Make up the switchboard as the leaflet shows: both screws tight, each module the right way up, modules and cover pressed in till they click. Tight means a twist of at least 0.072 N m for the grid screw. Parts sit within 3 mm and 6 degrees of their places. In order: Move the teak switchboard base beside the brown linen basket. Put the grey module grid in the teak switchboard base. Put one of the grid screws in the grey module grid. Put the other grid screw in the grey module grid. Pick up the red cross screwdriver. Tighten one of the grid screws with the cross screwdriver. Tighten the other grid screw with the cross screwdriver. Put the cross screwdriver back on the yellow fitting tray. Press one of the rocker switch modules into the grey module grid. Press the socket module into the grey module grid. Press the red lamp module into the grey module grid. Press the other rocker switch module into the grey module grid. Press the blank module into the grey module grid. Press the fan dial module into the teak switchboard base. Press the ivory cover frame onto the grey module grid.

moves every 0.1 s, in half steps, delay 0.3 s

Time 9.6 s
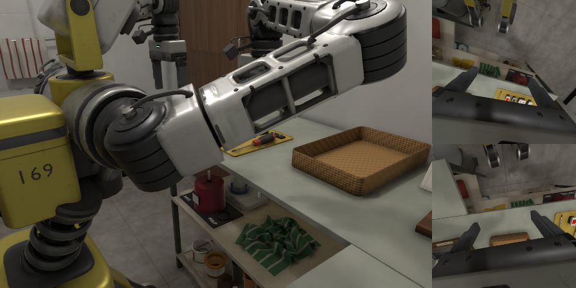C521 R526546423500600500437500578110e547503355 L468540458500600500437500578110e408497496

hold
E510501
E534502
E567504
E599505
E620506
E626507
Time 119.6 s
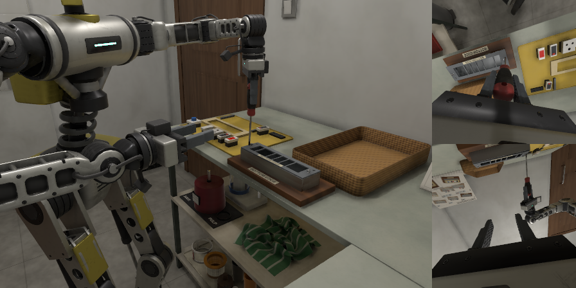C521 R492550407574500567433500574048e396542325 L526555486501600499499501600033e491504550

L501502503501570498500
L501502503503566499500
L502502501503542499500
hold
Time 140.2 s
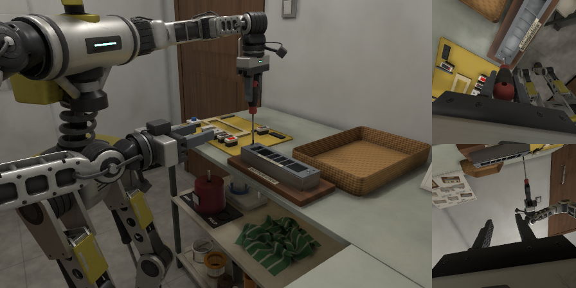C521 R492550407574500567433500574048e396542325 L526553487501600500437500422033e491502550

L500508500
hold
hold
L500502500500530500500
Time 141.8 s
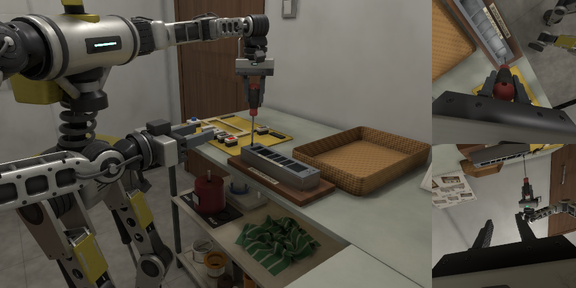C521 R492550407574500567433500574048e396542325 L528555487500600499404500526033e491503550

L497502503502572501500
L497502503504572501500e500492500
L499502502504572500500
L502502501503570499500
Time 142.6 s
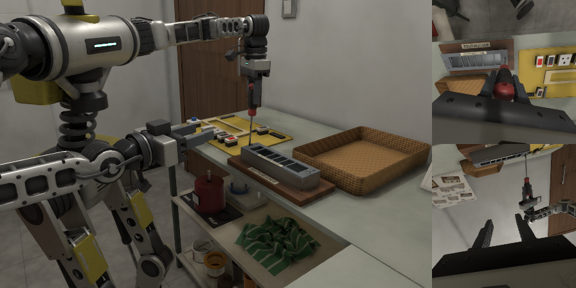C521 R492550407574500567433500574048e396542325 L527555486499600499477501597033e491503549

L504502501501572498500
L504502501501572498500
L502502501501566496500
L502502501501540496500
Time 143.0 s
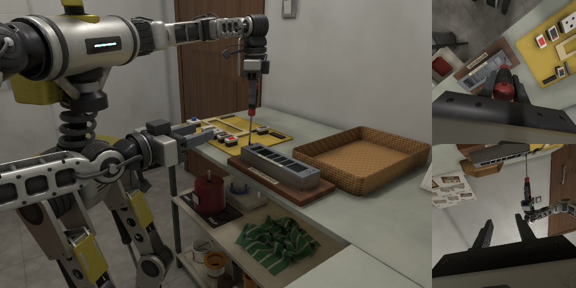C521 R492550407574500567433500574048e396542325 L526555486499600499530502595033e491504550

L504502501501514496500
L504502501501502498500
hold
hold
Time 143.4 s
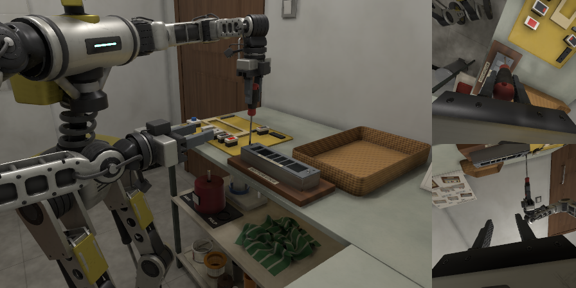C521 R492550407574500567433500574048e396542325 L526555487499600499568501573033e491504549

L502494501501488498500
L502488501501470498500e497488503
L501488498501432498500
L501494498500398500500
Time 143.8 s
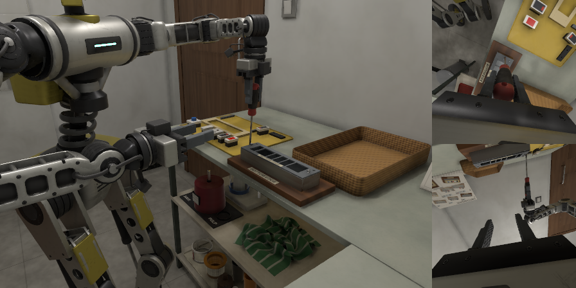C521 R492550407574500567433500574048e396542325 L527555487499600500569501572033e491504549

L503498499500384500500
L502500501500380500500
L502500501500380500500
L502498501498380499500e497496501
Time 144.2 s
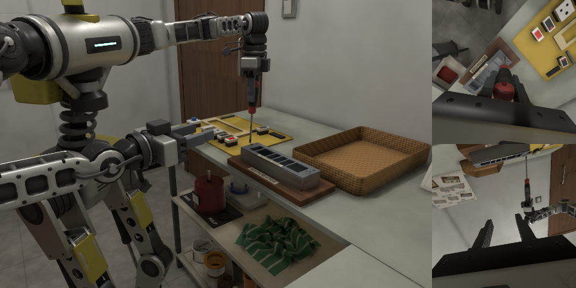C521 R492550407574500567433500574048e396542325 L527553487500600500529500596033e491503549

L503498499498380499500
L502500501500380500500
L500500500500380500500
L499500502500380500500e497496501
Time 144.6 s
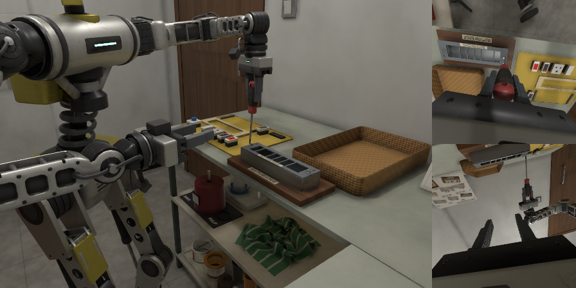C521 R492550407574500567433500574048e396542325 L527553487499600500443500582033e491503549

L499500502500380500500
L499500502500380500500
L500500500500380500500
L500498500500388500500
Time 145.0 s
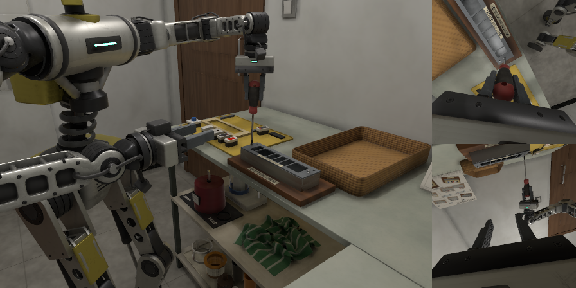C521 R492550407574500567433500574048e396542325 L527553487500600500402500518033e491502549

L500498500499430502500
L499500502499474502500
hold
hold
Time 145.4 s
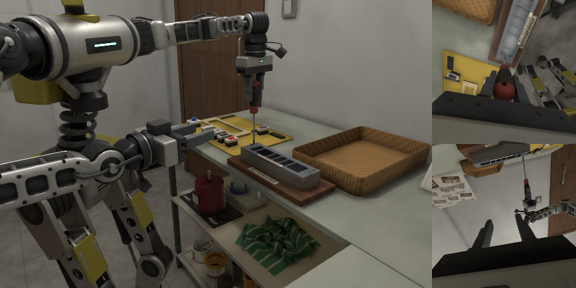C521 R492550407574500567433500574048e396542325 L527553487500600499431500428033e491503550

hold
hold
L500508500500504500500e501496498
L500516500501512498500e501498498
L500512500501536498500e501498498
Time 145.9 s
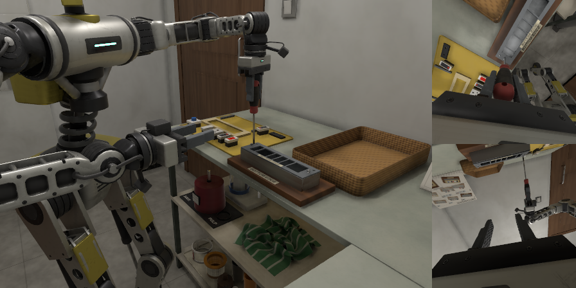C521 R492550407574500567433500574048e396542325 L527553487499600499439499420033e491503550

L500504500500558500500
L500504500500570500500
L500504500500572500500
L500504500499572502500
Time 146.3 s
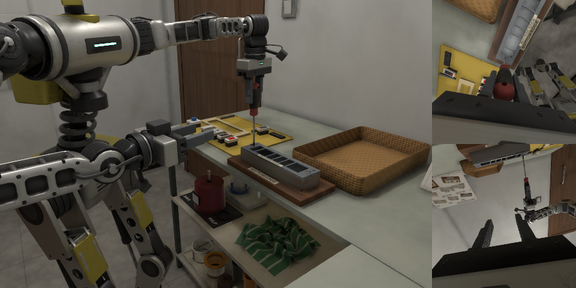C521 R492550407574500567433500574048e396542325 L527555487500600500426500433033e491502550

L500504500499572502500
L498504499499572502500
L498504499502572501500
L498504499502572501500
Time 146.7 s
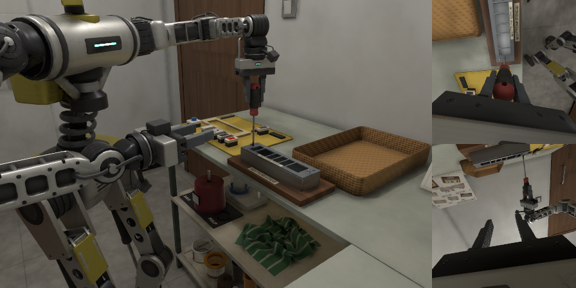C521 R492550407574500567433500574048e396542325 L528555487500600499402500480033e491503550

L497504501501572503500e500496500
L497504501501572503500
L497504503501572503500
L495504502503572503500
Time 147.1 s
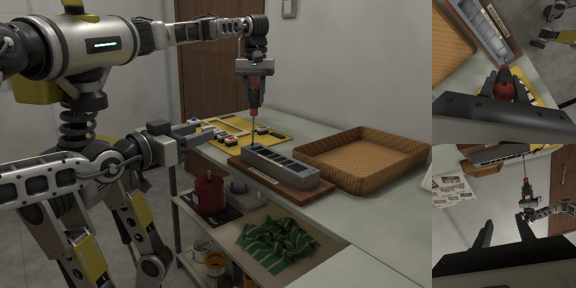C521 R492550407574500567433500574048e396542325 L528555487501600499405501532033e491503550

L495504502504572501500
L497504503504572501500
L499504504504572501500
L498504506506572502500
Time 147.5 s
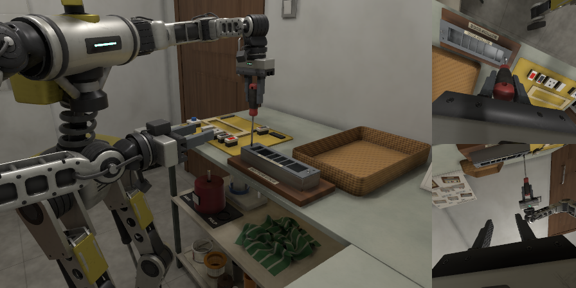C521 R492550407574500567433500574048e396542325 L528555486501600498435502576033e491503550

L498504506506572500500e504494495
L500504504504572500500
L500504504503572497500
L500504504503572497500
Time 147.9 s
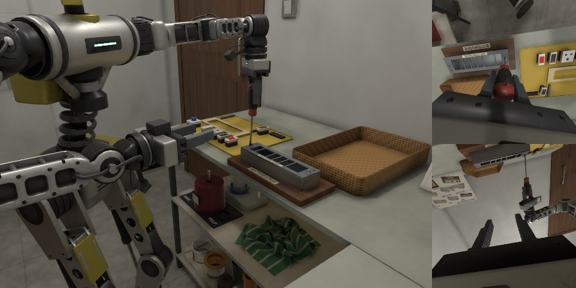C521 R492550407574500567433500574048e396542325 L527555486500600497477502597033e491504550

L500504504505570498500
L502504505505570498500
L503504503501568498500
L503504503501542498500
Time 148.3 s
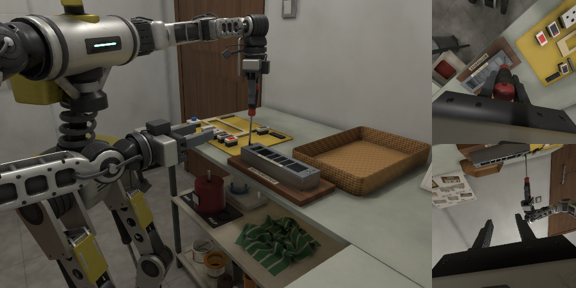C521 R492550407574500567433500574048e396542325 L527555486499600498536502593033e491503550

hold
L502504501501502498500
hold
L501502503501498498500
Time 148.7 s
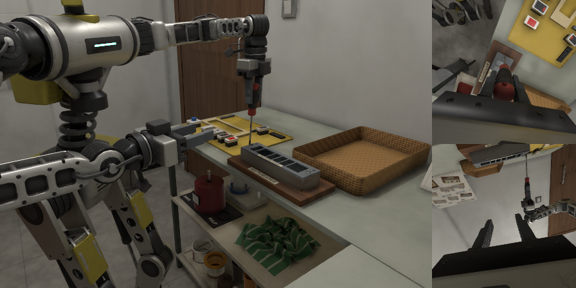C521 R492550407574500567433500574048e396542325 L527555487499600499568502573033e491504550

L502496501501488498500
L502488501501472498500
L503488499501434498500e501490498
L500494500500400500500e501490496
L500498500499384502500
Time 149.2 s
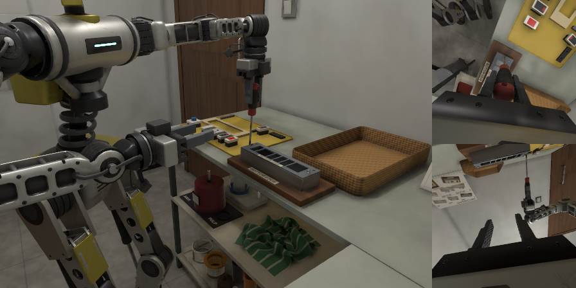C521 R492550407574500567433500574048e396542325 L527555487499600499566501575033e491504550

L503500499499380502500
L502500501500380500500
L502500501500380500500
L502500501500380500500e497494503
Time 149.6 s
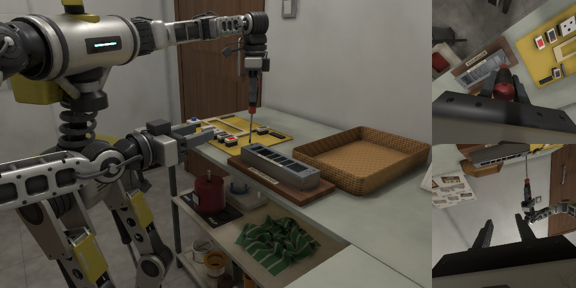C521 R492550407574500567433500574048e396542325 L527553487500600500507501600033e491502550

L502500501500378500500
L502500501501378498500
L502500501501380498500
L499500502500380500500
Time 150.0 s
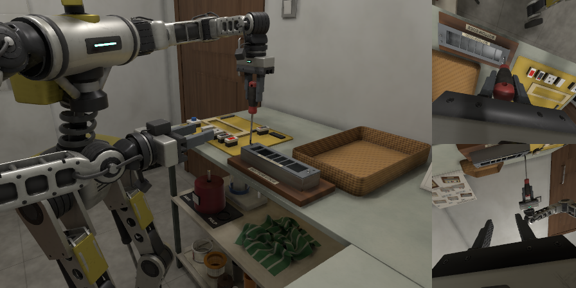C521 R492550407574500567433500574048e396542325 L527553487499600500426500568033e491502549

L499498502500380500500
L499500502499380502500e497494501
L499500502499388502500
L500498500500430500500
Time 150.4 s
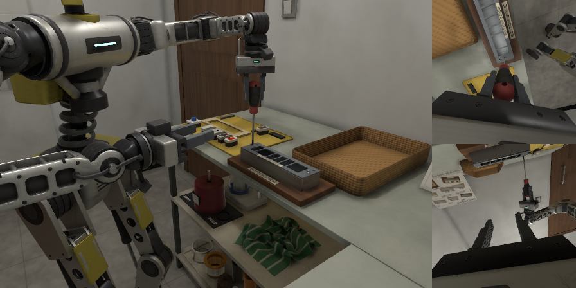C521 R492550407574500567433500574048e396542325 L527553487500600499401500484033e491503550

L498500499502474501500
hold
L500500500
L500500500500502500500
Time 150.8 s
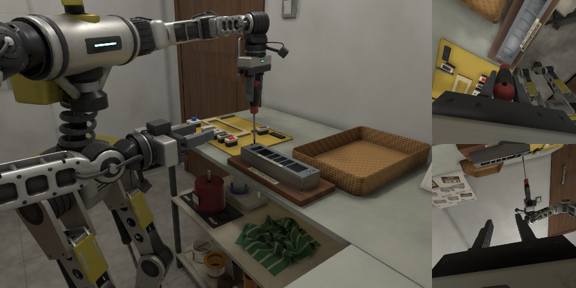C521 R492550407574500567433500574048e396542325 L527553488500600499438499421033e491502550

L500506500500504500500
L500514500500512500500
L500512500498536499500
L502504501498558499500
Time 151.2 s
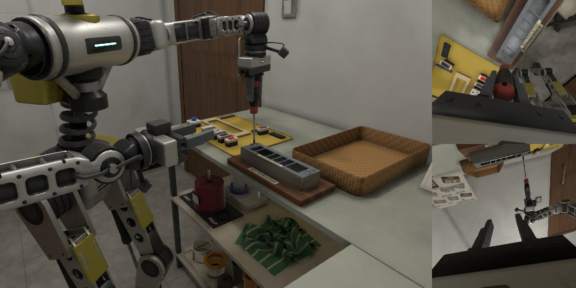C521 R492550407574500567433500574048e396542325 L527553487499600500440500420033e491502550

L502504501500570500500
L501502498500570500500
L498502499500552500500
L498504499500534500500
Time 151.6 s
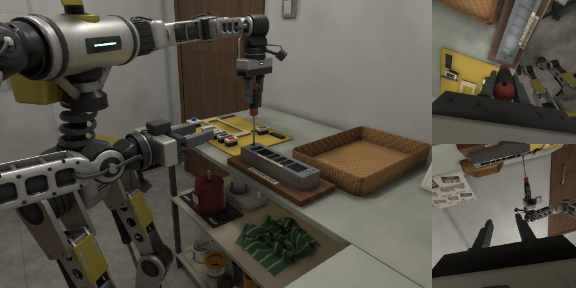C521 R492550407574500567433500574048e396542325 L527555488500600499422499437033e491503550

L500504500499526502500
L500502500499524502500
L500502500499524502500
L498502499500528500500
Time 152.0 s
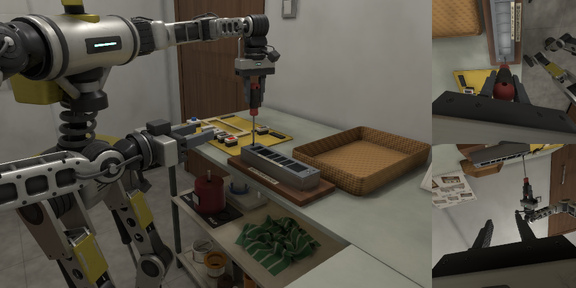C521 R492550407574500567433500574048e396542325 L527555487500600500404500472033e491503550

L498502499500544500500e501496498
L498502499500562500500
L500502500499570502500
L498502499501570503500
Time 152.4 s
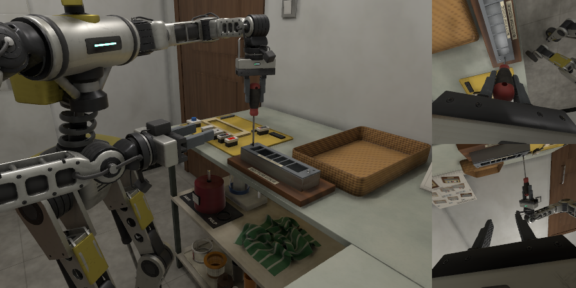C521 R492550407574500567433500574048e396542325 L528555487500600499401500488033e491503550

L498502499501570503500
L497502501502572501500
L497502501502572501500e501494498
L499502502502572501500
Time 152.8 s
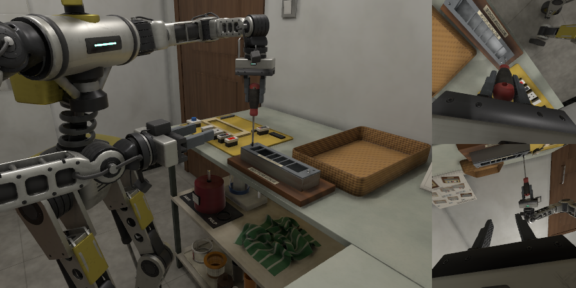C521 R492550407574500567433500574048e396542325 L528555487501600499408501539033e491503550

L499502502504572501500
L499502504504572501500
L497502503504572501500
L496502505504570500500
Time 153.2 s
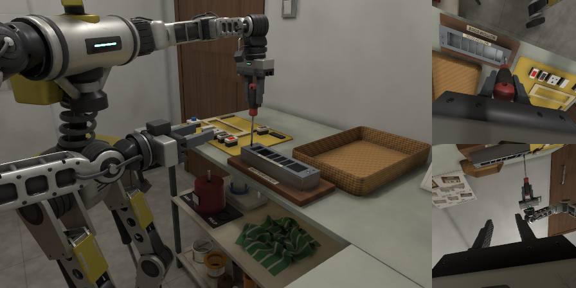C521 R492550407574500567433500574048e396542325 L528555486501600498441502581033e491503550

L501502503504570500500
L501502503503572499500
L501502503503572499500
L501502503503572497500e500494500
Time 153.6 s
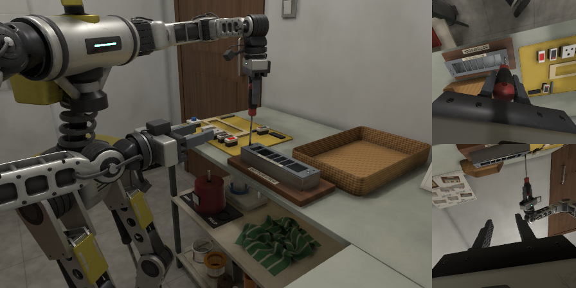C521 R492550407574500567433500574048e396542325 L527555486500600498490502600033e491503550

L501502503501572496500
L501502503501566498500
L504504501501542498500
hold
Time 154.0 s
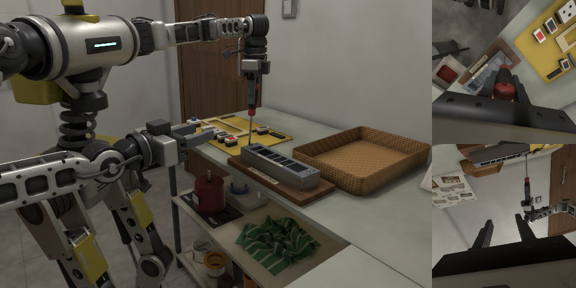C521 R492550407574500567433500574048e396542325 L527555487499600499537502593033e491503550

hold
L502502501
L502502501501496498500
L502494501501488498500
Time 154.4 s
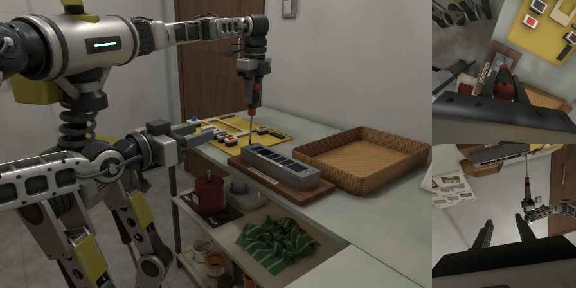C521 R492550407574500567433500574048e396542325 L527555487499600499570501572033e491503550

L502488501501470498500
L503488499500434500500
L501494498500400500500
L503498499500384500500e501494498
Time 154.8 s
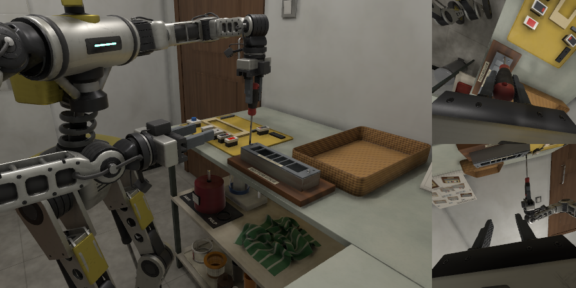C521 R492550407574500567433500574048e396542325 L527554487500600500565500576033e491503550

L502498501500380500500
L503500499500378500500
L502502501500380500500
L502500501500380500500
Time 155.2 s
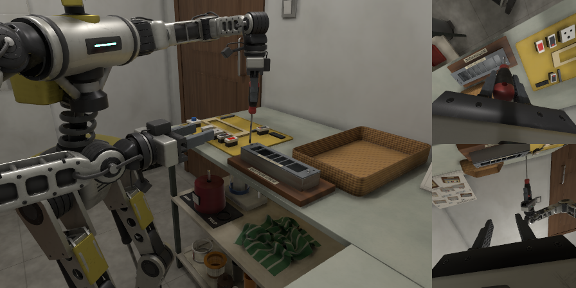C521 R492550407574500567433500574048e396542325 L527553487500600500497500600033e491502549

L501498503500380500500e497496503
L502498501498380499500
L503498499499380497500
L502500501501380498500
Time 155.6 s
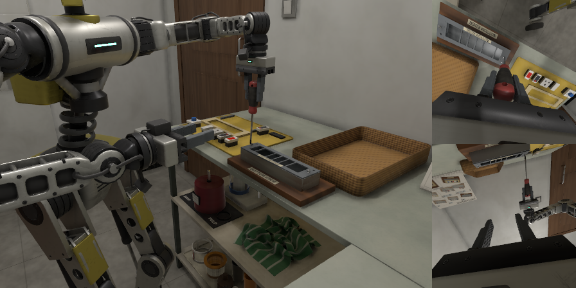C521 R492550407574500567433500574048e396542325 L527553487499600500420499559033e491503549

L499500502500380500500e497494501
L499500502500378500500
L497500501500388500500
L498500499502430501500
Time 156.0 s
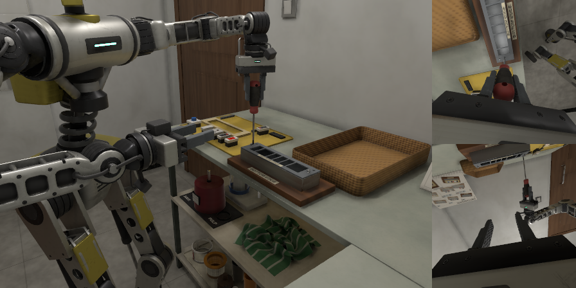C521 R492550407574500567433500574048e396542325 L528553487500600499403500474033e491503550

L500500500502474501500
hold
hold
L500508500498504499500
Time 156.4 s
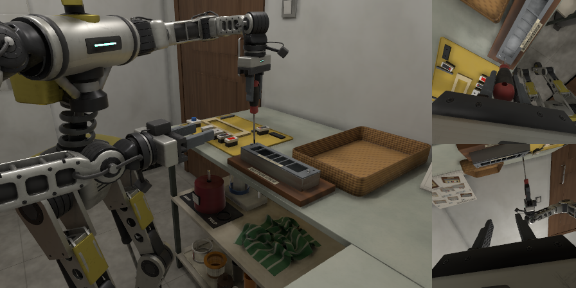C521 R492550407574500567433500574048e396542325 L527553487500600500439500421033e491502550

L498516499498512499500
L498512499500536500500
L500504500500560500500
L501504498500570500500
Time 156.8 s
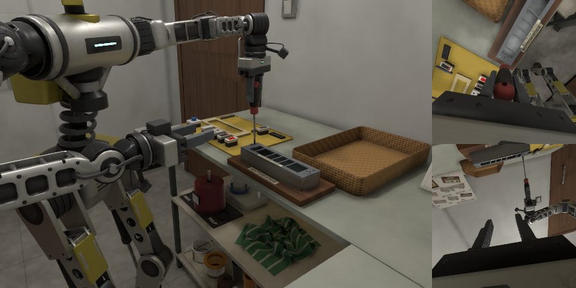C521 R492550407574500567433500574048e396542325 L527554487500600499437499422033e491502550

L501504498499568502500
L500504500499552502500
L498504499499536502500
L498504499500526500500e501496498
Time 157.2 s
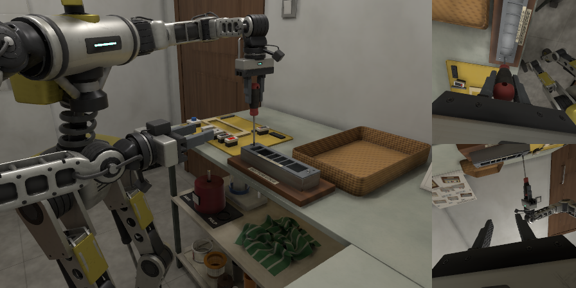C521 R492550407574500567433500574048e396542325 L527555487500600500414500449033e491503550

L498504499500524500500
L498504499499524502500
L498504499499526502500
L498504499501526503500
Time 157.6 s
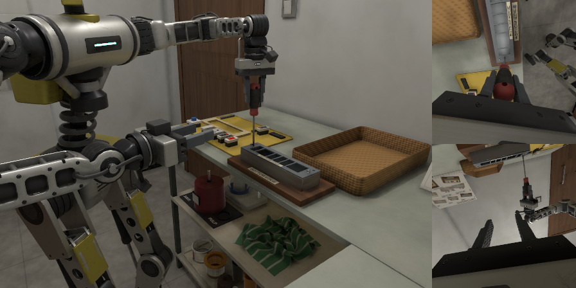C521 R492550407574500567433500574048e396542325 L527555487500600500403500477033e491503550

L498504499501524503500
L498504499499524502500
L497504501499524502500
L497504501499524502500
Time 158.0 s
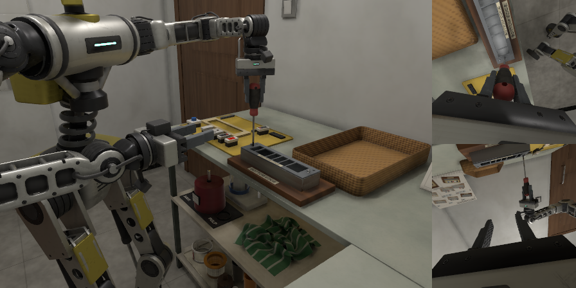C521 R492550407574500567433500574048e396542325 L528555487500600500400500497033e491503550

L498504499499528502500
L498504499502544501500
L498504499502562501500
L498504499501570503500e500494500
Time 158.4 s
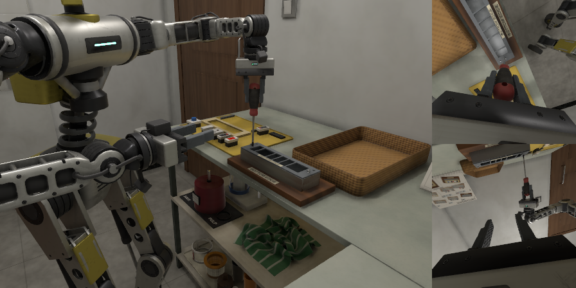C521 R492550407574500567433500574048e396542325 L528555487500600499401501515033e491503550

L497504501501568503500
L497504501501552503500
L497504501501536503500
L497504503501526503500
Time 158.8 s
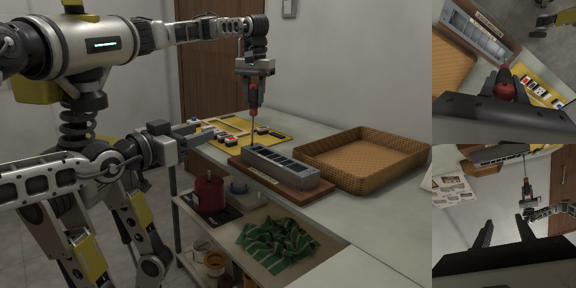C521 R492550407574500567433500574048e396542325 L528555487501600499417501556033e491503550

L499504504502524501500
L499504502502524501500
L499504502504528501500
L499504502504544501500
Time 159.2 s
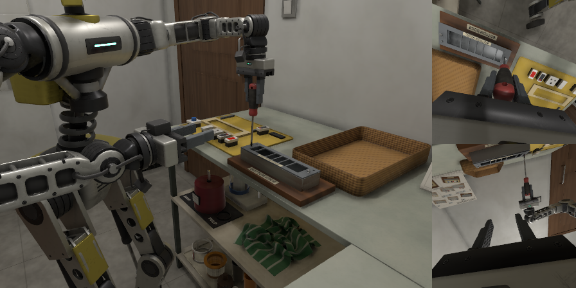C521 R492550407574500567433500574048e396542325 L527555487500600498435502576033e491503550

L497504503504560501500
L497504503502570501500
L499504504503572499500
L501504503503572499500
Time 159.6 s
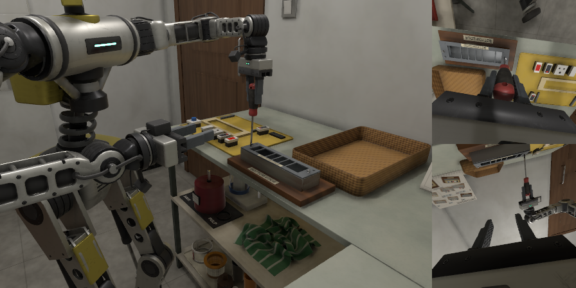C521 R492550407574500567433500574048e396542325 L527555486500600498459502591033e491503550

L501504503504572500500e503496497
L500504504504572500500
L500504504503572497500
L501504503501572498500
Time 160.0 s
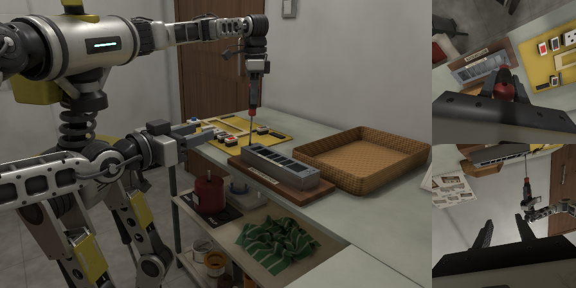C521 R492550407574500567433500574048e396542325 L527555486499600498511502599033e491503550

L501504503501566498500
L501504503503542497500
L503504503503516497500
hold
